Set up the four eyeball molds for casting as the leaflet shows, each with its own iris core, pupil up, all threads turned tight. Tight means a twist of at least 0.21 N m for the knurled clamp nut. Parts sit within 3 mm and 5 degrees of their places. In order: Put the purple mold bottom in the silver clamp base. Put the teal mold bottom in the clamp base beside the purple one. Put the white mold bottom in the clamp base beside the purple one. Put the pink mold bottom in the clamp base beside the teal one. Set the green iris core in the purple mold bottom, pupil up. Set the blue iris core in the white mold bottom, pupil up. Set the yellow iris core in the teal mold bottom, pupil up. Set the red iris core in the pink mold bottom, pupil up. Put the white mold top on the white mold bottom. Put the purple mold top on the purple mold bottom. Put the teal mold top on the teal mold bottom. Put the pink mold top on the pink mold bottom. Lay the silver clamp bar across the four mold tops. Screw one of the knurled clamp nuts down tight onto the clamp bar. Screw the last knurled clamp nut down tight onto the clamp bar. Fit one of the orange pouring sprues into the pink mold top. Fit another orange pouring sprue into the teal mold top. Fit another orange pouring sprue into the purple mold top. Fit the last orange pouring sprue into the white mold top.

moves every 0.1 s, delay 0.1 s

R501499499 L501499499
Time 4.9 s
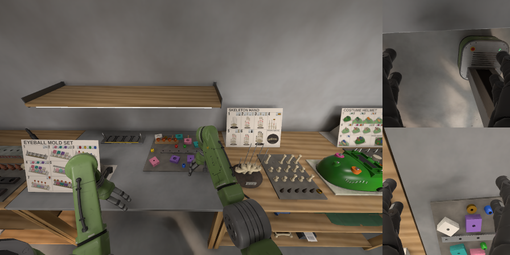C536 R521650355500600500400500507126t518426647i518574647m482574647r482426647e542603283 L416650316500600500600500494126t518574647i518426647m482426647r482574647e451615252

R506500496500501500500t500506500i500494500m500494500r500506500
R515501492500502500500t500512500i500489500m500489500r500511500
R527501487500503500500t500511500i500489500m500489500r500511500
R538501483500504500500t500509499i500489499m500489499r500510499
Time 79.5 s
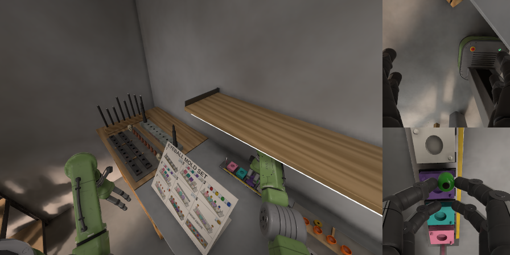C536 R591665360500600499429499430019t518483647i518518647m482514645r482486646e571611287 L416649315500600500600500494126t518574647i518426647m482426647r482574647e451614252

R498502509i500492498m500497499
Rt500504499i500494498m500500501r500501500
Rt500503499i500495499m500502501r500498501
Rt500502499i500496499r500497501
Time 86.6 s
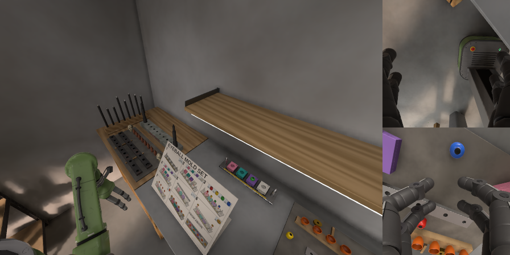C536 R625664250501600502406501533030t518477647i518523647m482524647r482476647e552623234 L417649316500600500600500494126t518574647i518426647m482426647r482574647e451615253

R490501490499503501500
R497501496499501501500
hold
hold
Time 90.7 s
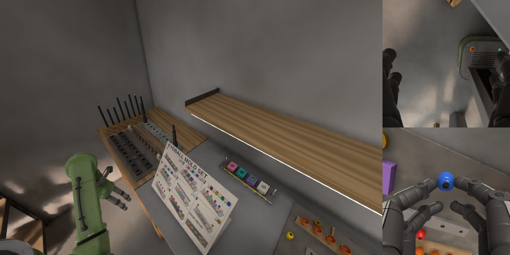C536 R621665246500600500407500537019t518482647i518518647m482513645r482487645e548623233 L417649316500600500600500494126t518574647i518426647m482426647r482574647e451614253

R529499528500489500500t500502499m500503501r500497501
R532499536500488500500m500501500r500499500
R531499543501486500500t500504499i500494498m500498499r500501499
R525499549501485499500t500505499i500493498m500496499r500503499
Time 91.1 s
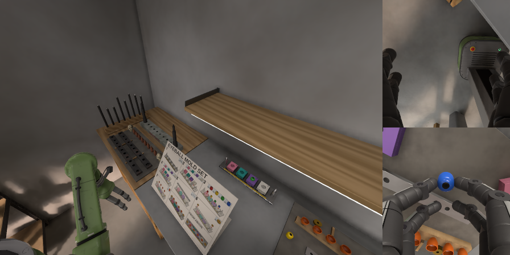C536 R634665261499600500402499519019t518482647i518518647m482515646r482485645e564622237 L416649316500600500600500494126t518574647i518426647m482426647r482574647e450614253

R516499553501485499500t500506498i500492497m500496499r500504499
R504499554501485499500
R493499554501485499500t500504498i500493498m500499500r500501500
R483499553501485499500t500503499i500495499m500502501r500498501
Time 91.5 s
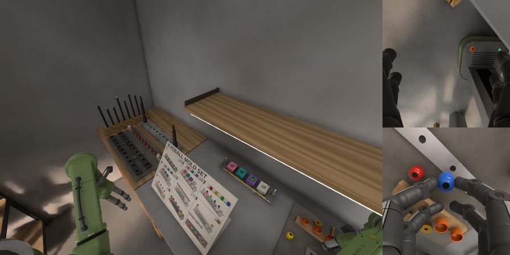C536 R637665281499600499400499500018t518483647i518517647m482512645r482489644e572622243 L416649316500600500600500494126t518574647i518426647m482426647r482574647e450614253

R475499551501485499500i500496499m500503501r500497501
R470499548501485500500r500497501
R466499545501485500500t500502499m500502500
R464499543501485500500i500496499m500502500
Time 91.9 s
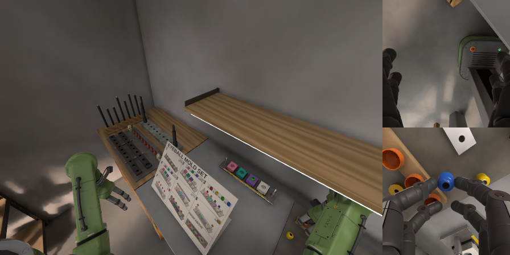C536 R625665304500600499403500476019t518482647i518518647m482514646r482486646e573622252 L416649316500600500600500494126t518574647i518426647m482426647r482574647e451614253

R463499542501485500500t500503499m500501500
R462499543501485500500t500504499i500494498m500498500r500501500
R462499543501485501500t500506498i500491497m500496498r500504498
R465500541501486501500m500496498
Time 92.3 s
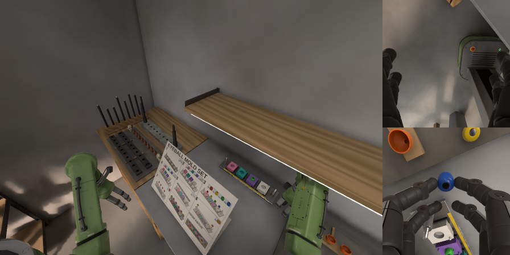C536 R611664320501600499409500458019t518482646i518517647m482514645r482486646e571622257 L416649316500600500600500494126t518574647i518426647m482426647r482574647e451614253

R471499539501487500500m500497499r500503499
R478499535501489500500i500493497m500499500
R485499529501491501500i500493498r500500501
R492499525502493501500t500505499m500501501r500499501
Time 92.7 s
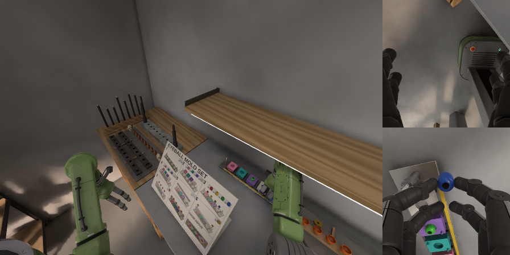C536 R600664335500600499418500443018t518483646i518517647m482511644r482489644e570620266 L416649316500600500600500494126t518574647i518426647m482426647r482574647e451614253

R497499524502493500500
R502499524501493500500t500504499i500494498m500502501r500498500
R506499523501493500500t500503499i500495499m500502501r500497501
R509500520501494500500i500496499m500503501
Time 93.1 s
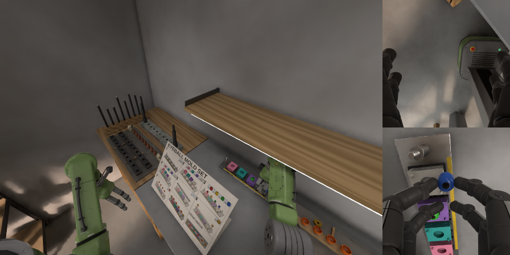C536 R599664346500600499424499435019t518483647i518517647m482513645r482488645e572618275 L416649316500600500600500494126t518574647i518426647m482426647r482574647e451614253

R508503516501495500500t500502499m500503501r500497501
R506504510501497499500i500497499
Rm500502500r500498500
hold
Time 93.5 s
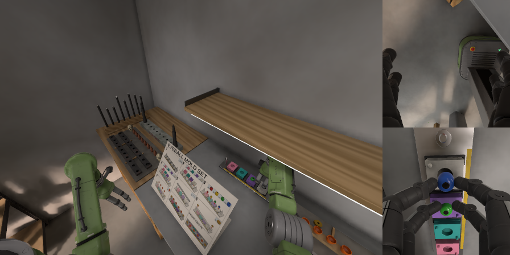C536 R602666352500600500429500430020t518482647i518518647m482515646r482485646e574616281 L416649315500600500600500494126t518574647i518426647m482426647r482574647e451614252

Ri500495499m500499500r500501500
Rt500504499i500493498m500497499r500503499
R501501499t500505498i500491497m500495498r500505498
R501505500i500492498m500497499r500503499
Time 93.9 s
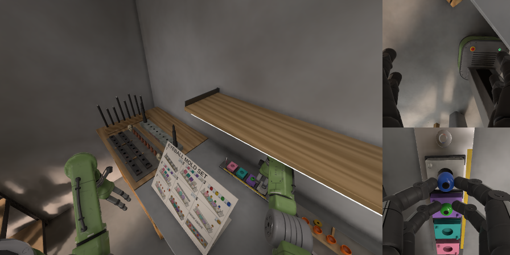C536 R602666352500600500428501430019t518482647i518517647m482514646r482486645e574616281 L416649316500600500600500494126t518574647i518426647m482426647r482574647e451614252

R501507499t500505499i500494498m500499500r500501500
R500507499t500504499
R500507498m500501500r500499500
R500506499500499500500t500503499i500495499m500502501r500498501
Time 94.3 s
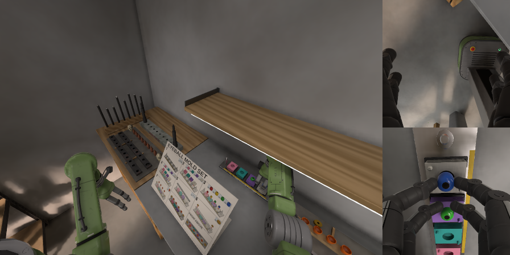C536 R602669352500600500428500430019t518482647i518517647m482513645r482488645e574618281 L416649316500600500600500494126t518574647i518426647m482426647r482574647e451614252

R500504499i500496499m500503501r500497501
Rt500502499i500497499
R499500499
Rm500502501r500498501
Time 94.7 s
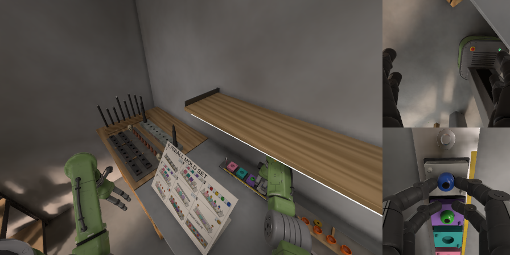C536 R602671352500600500429500430019t518482647i518518647m482515646r482485646e574618281 L416649316500600500600500494126t518574647i518426647m482426647r482574647e451614252

Rm500501500r500499500
Rt500501500i500498500
Rt500501500i500500501m500499499r500501499
Rt500499500i500501500m500501500r500499500
Rt500498500i500502500
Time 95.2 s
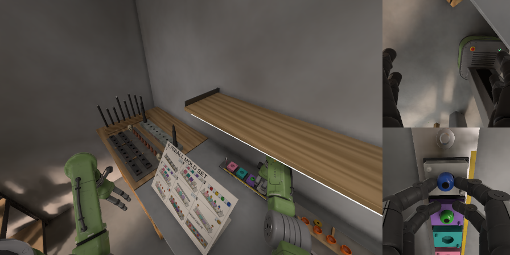C536 R602670352500600500429500429021t518481647i518518648m482516646r482485646e574618281 L416649316500600500600500494126t518574647i518426647m482426647r482574647e451614252

Ri500503499m500503500r500497500
Rt500497500i500504500m500503500r500497500
Ri500505500m500504500r500496500
Ri500503500
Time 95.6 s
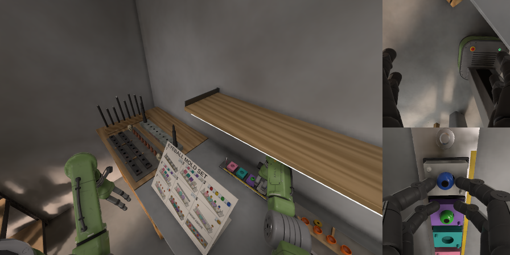C536 R602671352500600500429500429027t518478647i518521647m482519646r482481646e574618281 L416649316500600500600500494126t518574647i518426647m482426647r482574647e451614252

Ri500503500
Ri500501500
R500499499
hold
Ri500501500
R500498499m500501501r500499501
Ri500500499r500498501
Ri500499500
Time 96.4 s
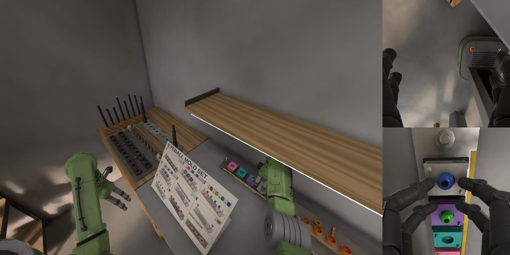C536 R602670352500600500429500429030t518477647i518524647m482521646r482479646e574618281 L416649316500600500600500494126t518574647i518426647m482426647r482574647e451614252

R500496499i500499500m500501500r500499500
R500490499
R500486499
R500486499
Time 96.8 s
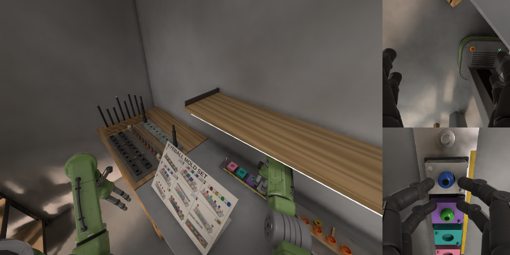C536 R602669352500600500429500429029t518477647i518523647m482522647r482478647e574617281 L416649316500600500600500494126t518574647i518426647m482426647r482574647e451614252

R499489499
hold
hold
hold
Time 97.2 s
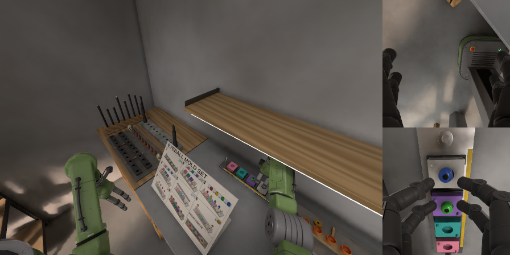C536 R602664352500600500429500429029t518477647i518523647m482523647r482478647e574616281 L416649316500600500600500494126t518574647i518426647m482426647r482574647e451614252

hold
R498499495500503500500
R496499491500507500500
R494499489500508500500
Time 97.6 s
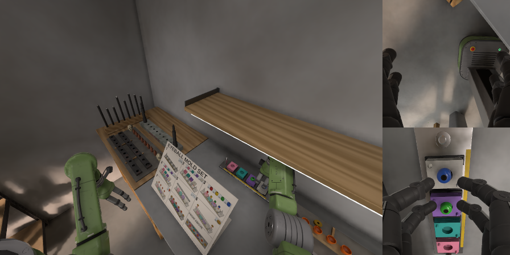C536 R602664351500600500426500433029t518477647i518523647m482523647r482478647e574616280 L416649315500600500600500494126t518574647i518426647m482426647r482574647e451614252

R493499488500508500500
R493500488500509500500
R494500488500509500500
R495500488500509501500
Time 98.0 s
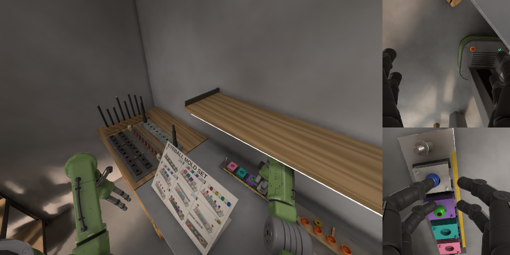C536 R599664347500600501419501441029t518477647i518523647m482523647r482478647e572618277 L416649316500600500600500494126t518574647i518426647m482426647r482574647e451614252

R496499487500509500500
R497499483500512500500
R498500478499514500500t500499500i500501500m500501500r500499500
R501500474499517501500
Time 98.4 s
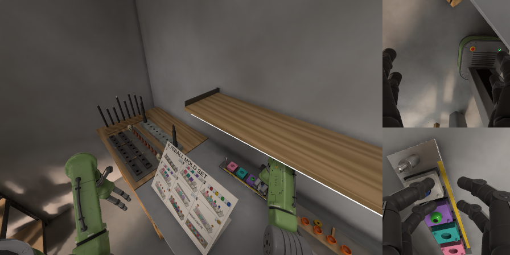C536 R598664341500600501411501455029t518477647i518523647m482523647r482478647e570621271 L416649316500600500600500494126t518574647i518426647m482426647r482574647e451614252

R504500473500518501500
R507500472500519500500
R510500472499520500500
R512500473499520500500
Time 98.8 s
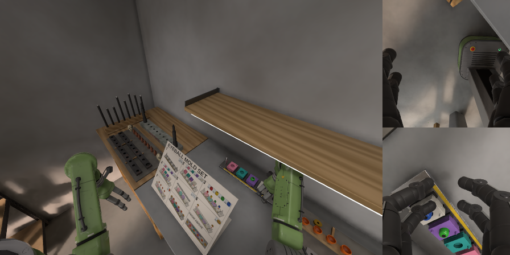C536 R601664328500600501401500483031t518477647i518524647m482523647r482477647e569624261 L416649316500600500600500494126t518574647i518426647m482426647r482574647e451614253

R512500474499519500500
R513500474499519500500e498499485
R514499474500519500500e498496485
R514500474500519500500e498497485
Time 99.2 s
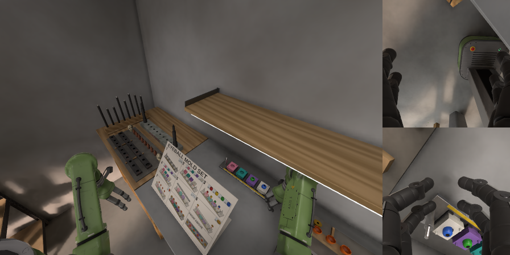C536 R605665319500600500400500508031t518477647i518524647m482523647r482477647e568626256 L416650316500600500600500494126t518574647i518426647m482426647r482574647e451615253

R514500474500519500500e498499487 Le500501500
R513500474499520500500
R512500474499519500500
R511500475499518500500
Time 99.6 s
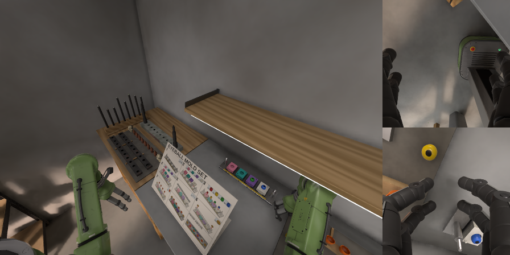C536 R611666309500600501407500536031t518477647i518524647m482523647r482477647e567626250 L416651316500600500600500494126t518574647i518426647m482426647r482574647e451616253

R509500477500516500500
R506500482500513500500
R504500488500509500500
R502499493
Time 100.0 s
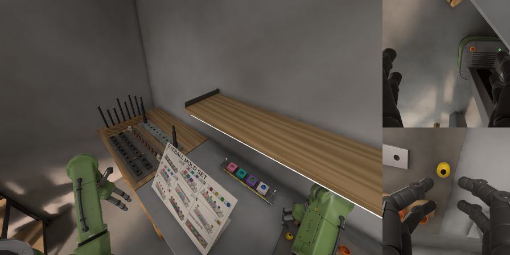C536 R615666300500600501416500555031t518477647i518524647m482523647r482477647e566628246 L416651316500600500600500494126t518574647i518426647m482426647r482574647e451616253

R501499497499501500500
hold
hold
R499507499
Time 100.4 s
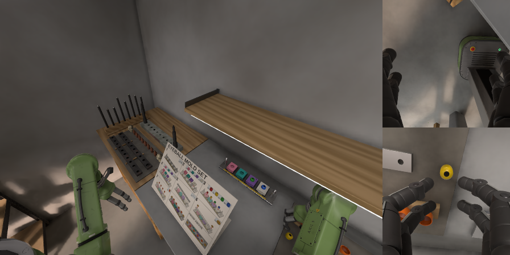C536 R615666299500600500417500557031t518477647i518524647m482523647r482477647e566627245 L416651316500600500600500494126t518574647i518426647m482426647r482574647e451616253

R499515499
R500520499
R500519500
R500517500
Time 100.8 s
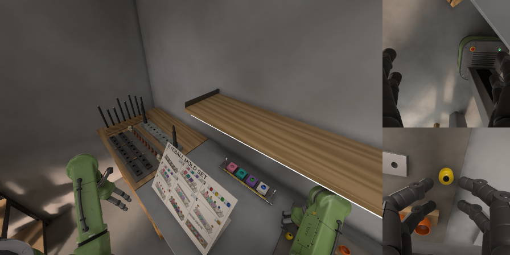C536 R615674300500600500417500556031t518477647i518524647m482523647r482477647e565632245 L416651316500600500600500494126t518574647i518426647m482426647r482574647e451616253

R499513499
R499507499
hold
R500500499
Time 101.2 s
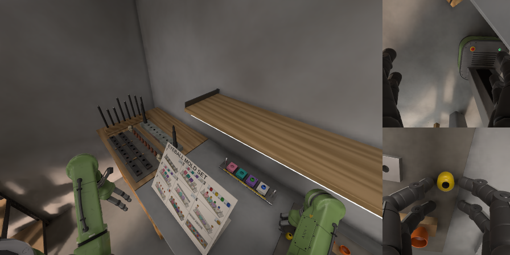C536 R615677300500600500417500556031t518477647i518524647m482523647r482477647e565634244 L416651316500600500600500494126t518574647i518426647m482426647r482574647e451616253

Rt500504500i500497500m500497500r500503500
Rt500506500i500494500m500495500r500505500
Rt500506500m500495500r500505500
Rt500503499i500496499m500496499r500504499
Rt500508497i500489496m500489496r500511496
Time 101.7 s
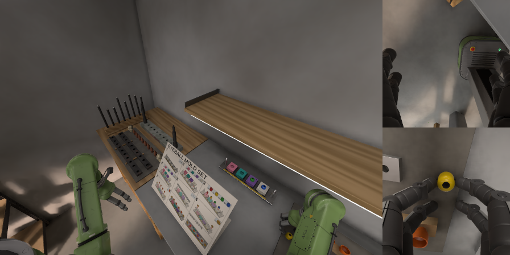C536 R615677300500600500417500556022t518482647i518519647m482520647r482481647e565634244 L416651316500600500600500494126t518574647i518426647m482426647r482574647e451616253

Rt500511496i500485494m500486495r500514495
R500500499t500509496i500487495m500489496r500511496
Rt500509497
R500499499t500507498i500490497m500501501r500499501
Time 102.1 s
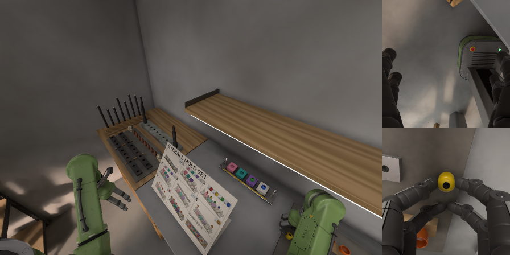C536 R615677300500600500417500556018t518484646i518518646m482507643r482493642e565634244 L416651316500600500600500494126t518574647i518426647m482426647r482574647e451616253

R500493499t500505499i500492498m500503502r500497502
R500486499i500493498m500504502r500496502
R500480499t500504499i500495499m500505502r500495502
R500477499t500503499i500496499m500505501r500495501
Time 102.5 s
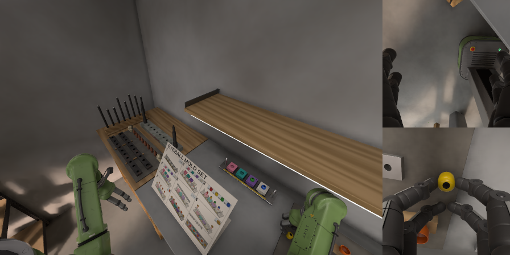C536 R615675300500600500417500556019t518483647i518518646m482509644r482491644e565633244 L416651316500600500600500494126t518574647i518426647m482426647r482574647e451616253

R500480499t500502499i500497499m500504501r500495501
R500485499i500497499m500504501r500496501
R500492499t500502499i500498499
Rt500503499i500496499m500500501r500501500
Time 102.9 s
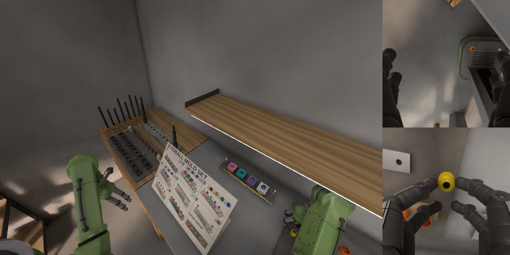C536 R615666300500600500417500556020t518483647i518519647m482515645r482485645e566628245 L416651316500600500600500494126t518574647i518426647m482426647r482574647e451616253

Rt500505499i500493498m500497499r500503499
Rt500505498i500491497m500495498r500505498
R499499500i500493498m500497499r500503499
R496499508t500504498i500494498m500499500r500500501
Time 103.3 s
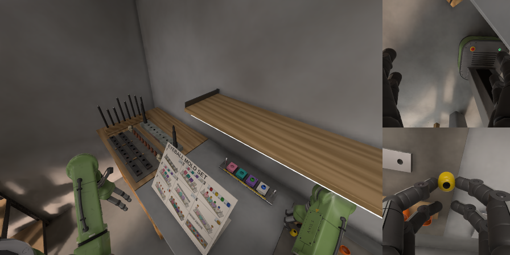C536 R615666300500600500417500556019t518483647i518518646m482513645r482487645e566628245 L416651316500600500600500494126t518574647i518426647m482426647r482574647e451616253

R493499517500501500500t500503499i500495499m500502501r500498501
R489500529500503500500
R485500538501503500500
R483499544501503500500i500495499
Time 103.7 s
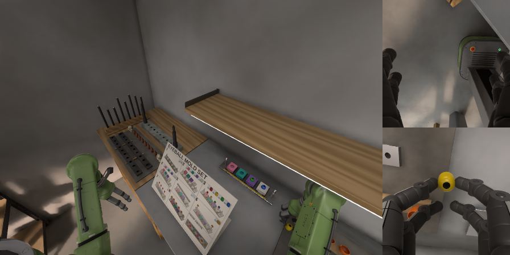C536 R612666307500600499418500558020t518483646i518518647m482513645r482487645e567628249 L416651316500600500600500494126t518574647i518426647m482426647r482574647e451616253

R482499547501503500500t500503499i500496499r500499500
R481498549501504500500m500501500
R480498549501504500500
R481498549501504500500
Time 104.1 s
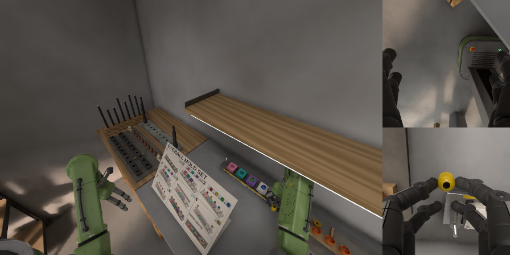C536 R605666326500600499421501562020t518483646i518518647m482514645r482486645e570628262 L416651316500600500600500494126t518574647i518426647m482426647r482574647e451616253

R481499549501504500500i500495498r500501500
R481499549501503500500t500504499i500494498m500499500
R481499549502503500500
R481498549502504500500m500498499r500501499
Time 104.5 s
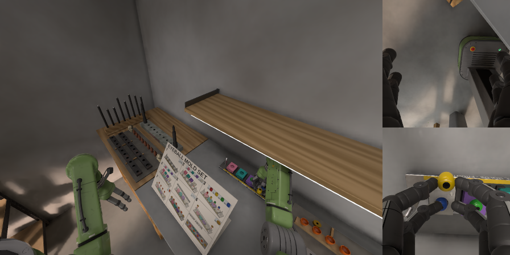C536 R597666346500600499425501566019t518483647i518518647m482514645r482486645e571625277 L416651316500600500600500494126t518574647i518426647m482426647r482574647e451616252

R481498548502504500500m500499500
R482498545502503500500t500503499i500495499m500501500r500499500
R485499539502503500500i500496499
R489501528
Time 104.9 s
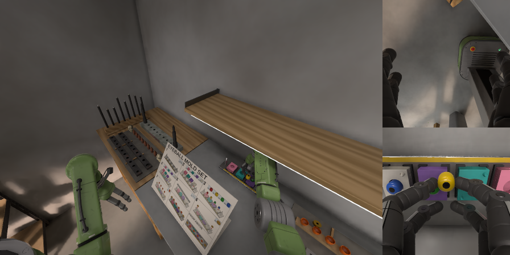C536 R589666366500600499428501569019t518483647i518518647m482513645r482487645e570618293 L416651315500600500600500494126t518574647i518426647m482426647r482574647e451616252

R493503517
R497502507501501500500
R500500501i500495498
hold
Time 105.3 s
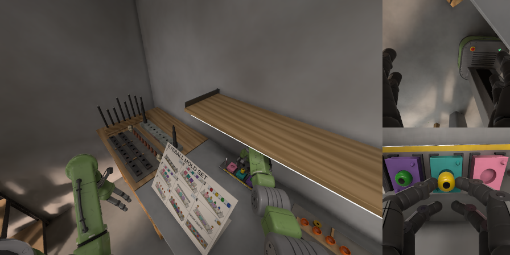C536 R585667375500600499430501571020t518483647i518518647m482514645r482486645e570613300 L416651315500600500600500494126t518574647i518426647m482426647r482574647e451616252

Rm500499500
R500499499501500500500r500501500
Rt500504499i500494499
R500501499
